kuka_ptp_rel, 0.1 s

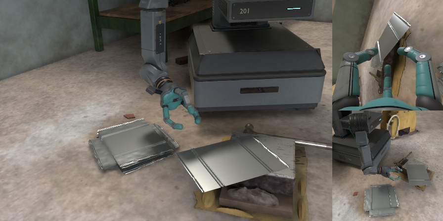R joints 58 95 81 68 85 -21, 505 -269 142, 84 44 -31, -27 -14 -95, 51, tips 0 -33 147, 30 17 147, -29 17 147. Torso joints 38. Camera 1373 -303 607, -89 -3 -45, -1 100 -5

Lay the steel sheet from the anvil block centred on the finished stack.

PTP_REL {A1 -0.76, A2 3.23, A3 -4.51, A4 -0.25, A5 2.15, A6 0.44}
GRIP(40.4)
SET_thumb({thumb_x 0.0, thumb_y 1.2, thumb_z 0.0})
